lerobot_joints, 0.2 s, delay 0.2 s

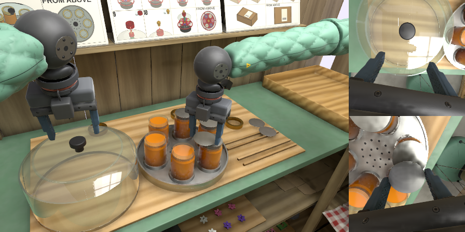R joints 111 31 -100 117 -73 84 -41, 623 4 154, -1 -1 -100, -82 -57 1, 65. L joints 118 66 -97 120 100 -91 45, 656 330 251, 20 -4 -98, -18 -98 0, 80. Torso joints 497. Base. Camera 191 332 559, 75 -39 -54, -45 -89 3
{"right_j1.pos": 111.4, "right_j2.pos": 30.6, "right_j3.pos": -99.9, "right_j4.pos": 116.7, "right_j5.pos": -72.9, "right_j6.pos": 83.5, "right_j7.pos": -41.4, "right_grip.pos": 59, "left_j1.pos": 118.0, "left_j2.pos": 65.7, "left_j3.pos": -97.2, "left_j4.pos": 120.5, "left_j5.pos": 100.4, "left_j6.pos": -91.3, "left_j7.pos": 44.7, "left_grip.pos": 72, "t1.pos": 496.8, "forward.pos": 0.0, "left.pos": 0.0, "turn_left.pos": 0.0}

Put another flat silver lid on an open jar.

{"right_j1.pos": 110.5, "right_j2.pos": 23.6, "right_j3.pos": -99.4, "right_j4.pos": 112.4, "right_j5.pos": -73.0, "right_j6.pos": 82.3, "right_j7.pos": -38.8, "right_grip.pos": 56, "left_j1.pos": 118.0, "left_j2.pos": 65.6, "left_j3.pos": -97.2, "left_j4.pos": 120.6, "left_j5.pos": 100.4, "left_j6.pos": -91.3, "left_j7.pos": 44.9, "left_grip.pos": 72, "t1.pos": 497.4, "forward.pos": 0.0, "left.pos": 0.0, "turn_left.pos": 0.0}
